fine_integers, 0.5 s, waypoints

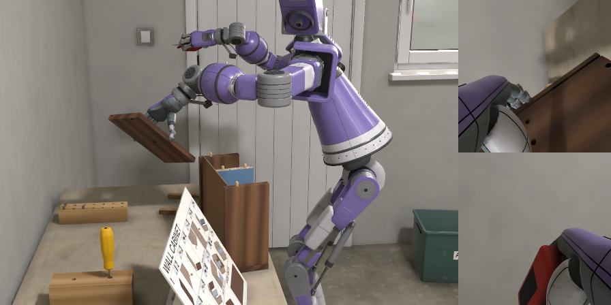R 557 -323 452, 67 -66 -34, 73 66 16, 33, tips -4 21 121, 21 65 124, 3 74 126, -16 67 122. L 502 419 277, 18 65 -74, -89 43 17, 96, tips 16 20 119, 22 -111 121, 4 -110 124, -12 -110 120. Base. Camera -16 2176 791, 16 -94 -29, -99 -16 -1
55725,-32331,45238,8863,17277,-3998,3303,-355,2142,12102,2121,6507,12441,350,7384,12618,-1589,6714,12169,50203,41901,27678,-12679,21840,6864,9600,1554,2024,11911,2190,-11122,12107,390,-11014,12409,-1203,-10991,11976,0,0,0

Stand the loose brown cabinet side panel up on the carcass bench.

55650,-32381,45342,8867,17274,-3990,1784,1100,6948,10091,1994,4015,11339,460,5578,12007,-1304,6098,11991,50767,42619,27559,-11524,22059,7438,9600,1072,368,12322,2230,-9549,12572,334,-9949,12587,-1187,-10250,12171,-3,-14,0
